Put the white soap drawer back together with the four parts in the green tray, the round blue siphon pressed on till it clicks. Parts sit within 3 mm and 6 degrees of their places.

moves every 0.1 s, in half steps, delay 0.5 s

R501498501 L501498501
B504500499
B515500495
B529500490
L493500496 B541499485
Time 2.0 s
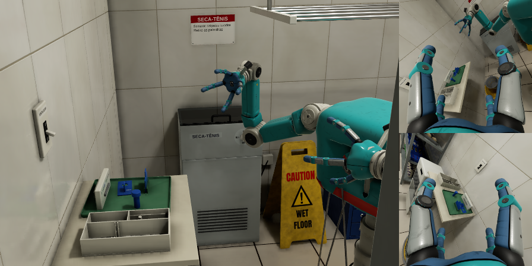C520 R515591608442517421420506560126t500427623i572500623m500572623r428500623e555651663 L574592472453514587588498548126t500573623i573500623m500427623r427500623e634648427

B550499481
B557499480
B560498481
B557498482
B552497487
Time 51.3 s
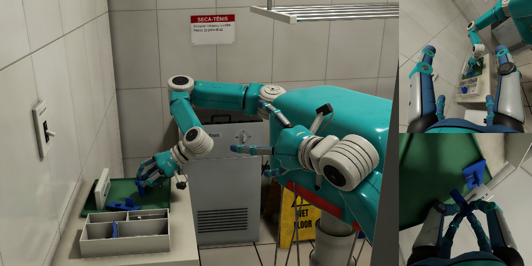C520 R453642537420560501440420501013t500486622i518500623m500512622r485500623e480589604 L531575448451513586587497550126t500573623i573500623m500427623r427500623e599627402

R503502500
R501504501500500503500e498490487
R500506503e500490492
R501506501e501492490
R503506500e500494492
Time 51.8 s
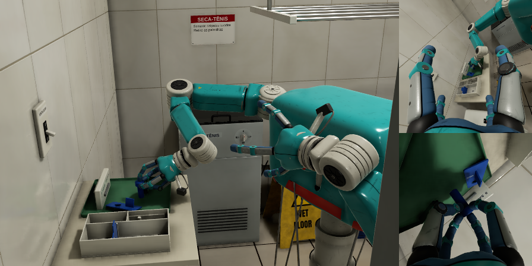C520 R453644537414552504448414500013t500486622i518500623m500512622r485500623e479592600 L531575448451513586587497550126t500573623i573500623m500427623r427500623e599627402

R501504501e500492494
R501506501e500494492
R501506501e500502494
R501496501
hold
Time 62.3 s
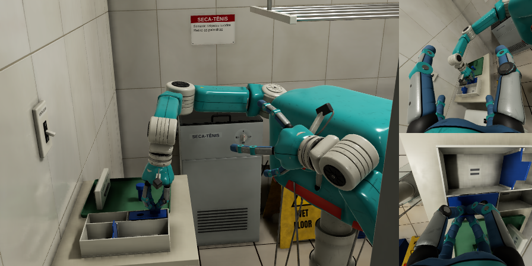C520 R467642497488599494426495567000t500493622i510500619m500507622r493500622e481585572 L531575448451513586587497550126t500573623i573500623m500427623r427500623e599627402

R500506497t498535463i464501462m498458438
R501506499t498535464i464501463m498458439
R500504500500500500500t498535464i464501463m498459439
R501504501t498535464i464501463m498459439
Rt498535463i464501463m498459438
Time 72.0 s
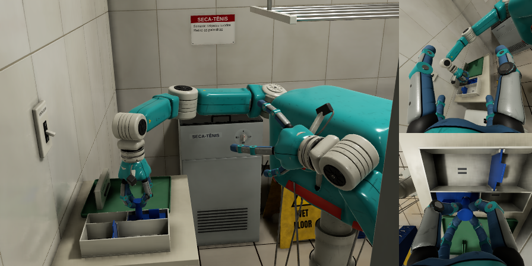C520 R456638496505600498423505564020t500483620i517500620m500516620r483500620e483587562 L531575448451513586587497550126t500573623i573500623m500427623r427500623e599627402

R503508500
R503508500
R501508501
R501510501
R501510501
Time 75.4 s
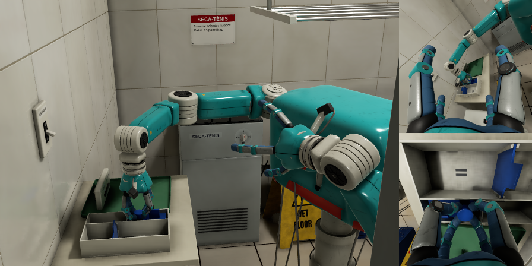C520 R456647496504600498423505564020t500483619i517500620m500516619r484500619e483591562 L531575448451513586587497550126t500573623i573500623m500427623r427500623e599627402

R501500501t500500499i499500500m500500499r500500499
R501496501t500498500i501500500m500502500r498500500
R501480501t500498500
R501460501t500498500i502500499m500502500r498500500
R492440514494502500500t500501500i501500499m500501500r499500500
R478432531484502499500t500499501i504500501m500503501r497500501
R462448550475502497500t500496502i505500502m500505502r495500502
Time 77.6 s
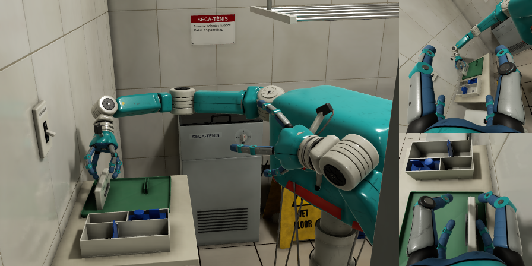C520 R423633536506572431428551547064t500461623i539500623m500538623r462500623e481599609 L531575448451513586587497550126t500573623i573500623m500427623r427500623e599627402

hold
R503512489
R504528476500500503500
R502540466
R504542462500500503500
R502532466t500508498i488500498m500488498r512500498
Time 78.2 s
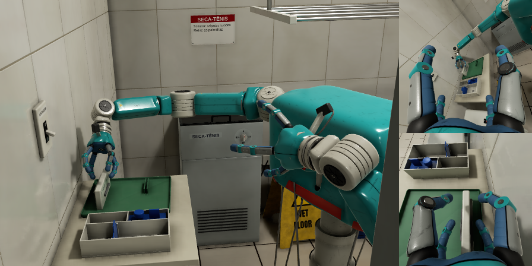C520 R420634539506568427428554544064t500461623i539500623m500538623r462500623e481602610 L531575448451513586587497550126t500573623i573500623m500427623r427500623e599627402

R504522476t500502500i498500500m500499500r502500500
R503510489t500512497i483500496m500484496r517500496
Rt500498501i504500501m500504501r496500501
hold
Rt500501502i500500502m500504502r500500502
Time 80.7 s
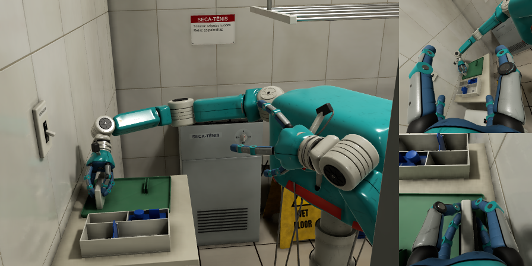C520 R421646529505568427427553544031t500485621i520500623m500530622r484500622e481607604 L531575448451513586587497550126t500573623i573500623m500427623r427500623e599627402

R501454501
R504434501
R508424497
R524428481
R542440466
R562462448
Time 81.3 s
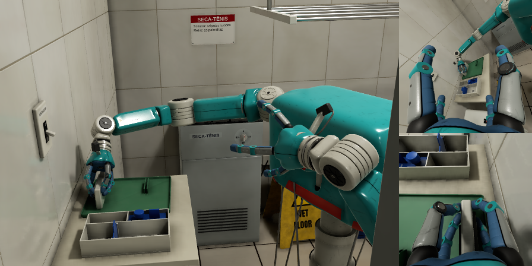C520 R421644528505568426427552544031t500485621i520500623m500530622r484500622e481607604 L531575448451513586587497550126t500573623i573500623m500427623r427500623e599627402

R574484438
R581494431
R580496433500498500500e500488497
R583496433e498490490
R581496434e497494483
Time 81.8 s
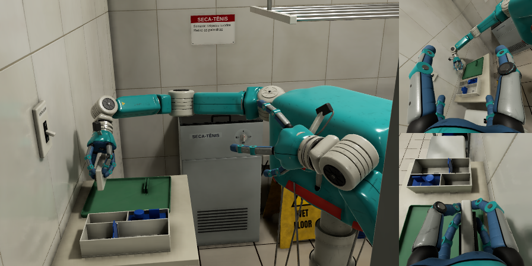C520 R426627524505568426427552543031t500485621i520500623m500530622r484500622e480599606 L531575448451513586587497550126t500573623i573500623m500427623r427500623e599627402

R580496433500498500500e494490472
R581496431t500534469m501450455
R581496431499498501500m501450455
R583494433m501450455
R581496434m501450455
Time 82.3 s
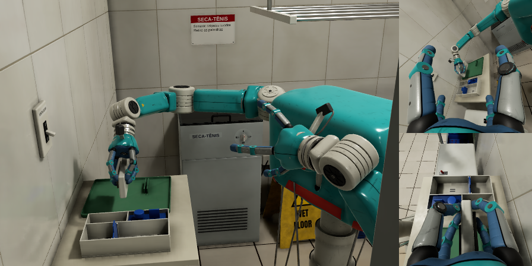C520 R446625506505568427427552543031t500485621i520500623m500530622r484500622e480596606 L531575448451513586587497550126t500573623i573500623m500427623r427500623e599627402

R576502437500498500500t501534470m501451455
R565522446t501534470m501451455
R548540460t501534470m501451455
R529544478t501534470m502451455
R511538494t501534470m502451455
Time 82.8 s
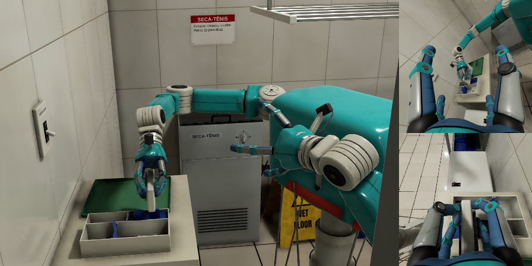C520 R468625487506568427426552542031t500485621i520500623m500530622r484500622e479594597 L531575448451513586587497550126t500573623i573500623m500427623r427500623e599627402

R503522500t501534470m502451455
R501504501t501534470m502451455
Rt501534470m502451454
Rt501534470m502451454
R501498501t501534470m502451454
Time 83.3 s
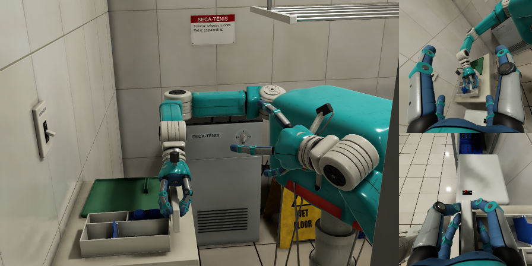C520 R483633474507568427426553541031t500485621i520500623m500530622r484500622e478596585 L531575448451513586587497550126t500573623i573500623m500427623r427500623e599627402

R500500500503502500500t501534470i453500444m502451454
R497504500504506499500t501534470m502451454
R494504500504504499500t501534471m502451455
R494504500t501534471m502451455
R493502499501500499500t501534471m502451455
R492504500500500497500t501534471m502451455
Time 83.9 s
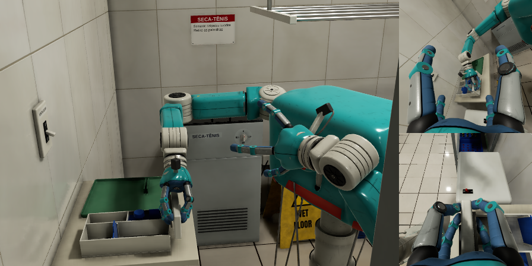C520 R483636474507568427426553541031t500485621i520500623m500530622r484500622e479598585 L531575448451513586587497550126t500573623i573500623m500427623r427500623e599627402

R493504501t501534471m502451455
R496504501t501534471m502451455
R500506500t501534471m502451455
R501508501500500503500t501534471m502451455
R503508503t501534471m502451455
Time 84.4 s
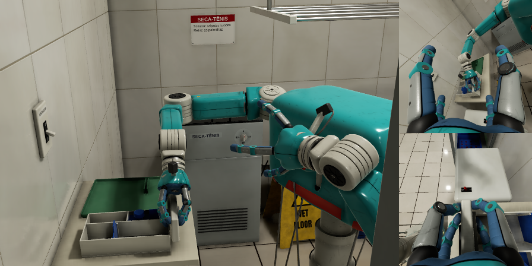C520 R481638474506569428427552545031t500485621i520500623m500530622r484500622e479598584 L531575448451513586587497550126t500573623i573500623m500427623r427500623e599627402

R504506501500500503500t501534471m502451455
R504508501500500503500t501533471m502451454
R503508500t501533471m502451454
R503508500t501533471m502451454
R503508503t501533471m502451454
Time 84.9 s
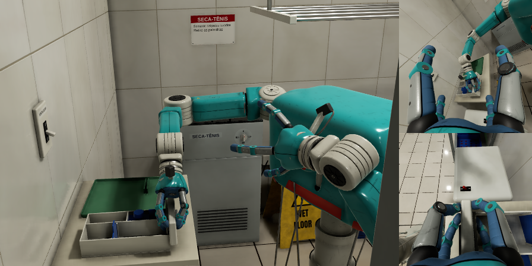C520 R480640474506569428428553544031t500485621i520500623m500530622r484500622e479600584 L531575448451513586587497550126t500573623i573500623m500427623r427500623e599627402

R503508503t501533471m502451454r544499446
R501508501t501533471m502451454
R503508500t501533472m502451455
R503508500t501533472m502451455
R503506500t501533472m502451455r544499447
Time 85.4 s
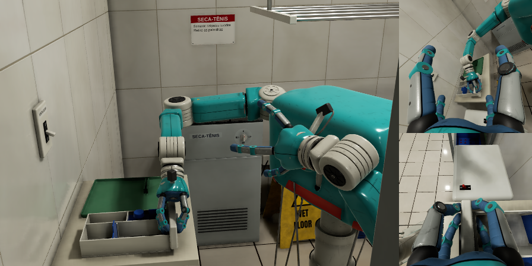C520 R480643474505569428427552544031t500485621i520500623m500530622r484500622e479601584 L531575448451513586587497550126t500573623i573500623m500427623r427500623e599627402

Rt501533472m502451455r544499447
Rt501533472m502451455r544499447
Rt501533472m502451455r544499447
Rt501533472m503451455r544499447
Rt501523485i463499471m502463478r534499472
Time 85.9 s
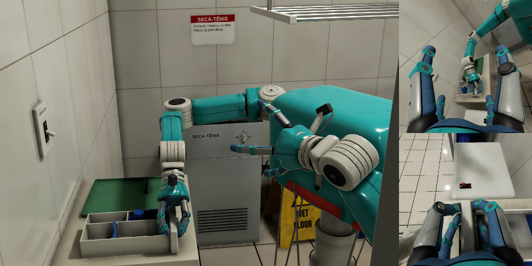C520 R481646474505569428427552544031t500485621i520500623m500530622r484500622e479603584 L531575448451513586587497550126t500573623i573500623m500427623r427500623e599627402

Rt500504498i492500497m501492498r507500497
Rt500499500i501500500m500501500r499500500
Rt500498500i503500500m500502500r497500500
Rt500497500i503500500m500503500r497500500
Rt500492500i506500500m500505500r491500500
Rt500482500i515500500m500514500r480500500
Rm500514500r483500500
R501496501t500490501i509500500m500508500r489500500
Ri503500500m500500501r497500500
R501490504m500495500
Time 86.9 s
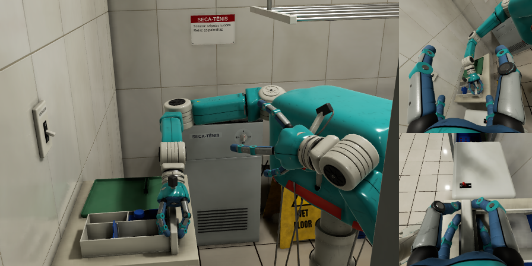C520 R481647474505569428427552544038t500482622i523500623m500533623r481500623e479603584 L531575448451513586587497550126t500573623i573500623m500427623r427500623e599627402

R500474508m500493500
R500452517m500493500
R500428525m500494500e497456525
R503416537e499446535
R512416548
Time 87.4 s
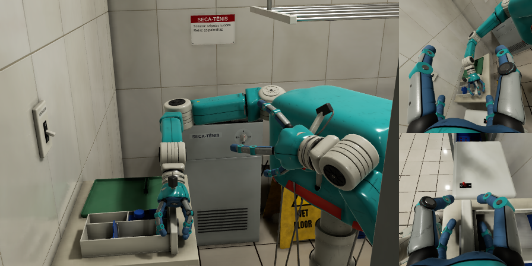C520 R481647474505569428427552544068t500464623i536500623m500545623r464500623e479603584 L531575448451513586587497550126t500573623i573500623m500427623r427500623e599627402

R520422559
R525428566
R526430568
R528434566499500499500
R525444558
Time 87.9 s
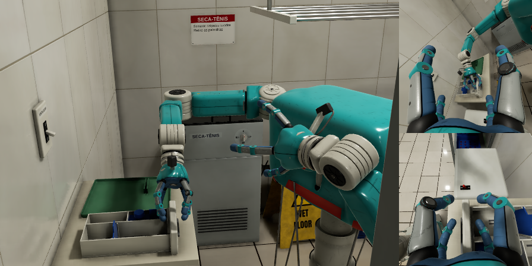C520 R481633479505569428427551544059t500464623i536500623m500537623r465500623e478595589 L531575448451513586587497550126t500573623i573500623m500427623r427500623e599627402

R519456544
R512470528
R506486511
hold
hold
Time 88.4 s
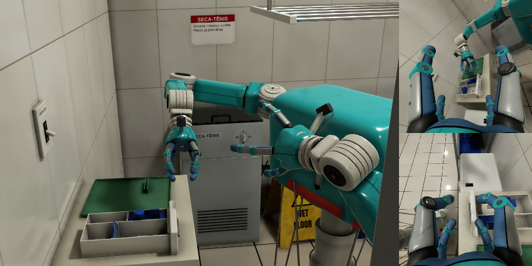C520 R487614496505569428427551544059t500464623i536500623m500536623r465500623e481584606 L531575448451513586587497550126t500573623i573500623m500427623r427500623e599627402

hold
hold
hold
hold
hold
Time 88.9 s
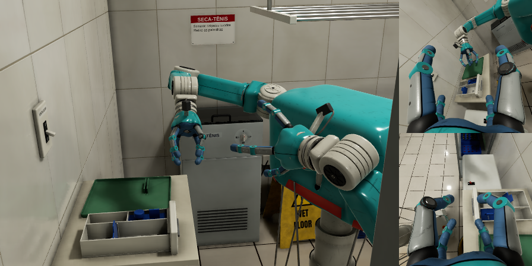C520 R489608503505569428427552544059t500464623i536500623m500536623r465500623e484581612 L531575448451513586587497550126t500573623i573500623m500427623r427500623e599627402

hold
hold
hold
hold
hold
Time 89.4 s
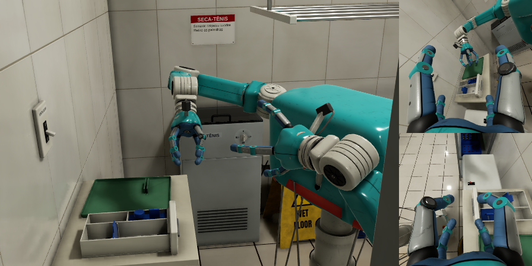C520 R489608503505569428427552544059t500464623i536500623m500536623r465500623e483581612 L531575448451513586587497550126t500573623i573500623m500427623r427500623e599627402

hold
hold
hold
hold
hold
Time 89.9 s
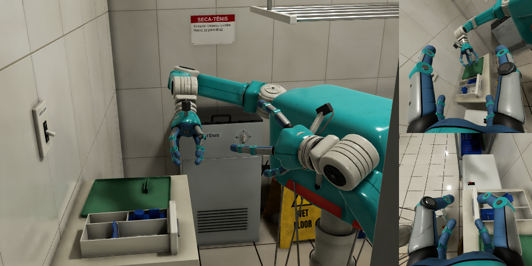C520 R489608503505569428427552544059t500464623i536500623m500536623r465500623e483581612 L531575448451513586587497550126t500573623i573500623m500427623r427500623e599627402

done
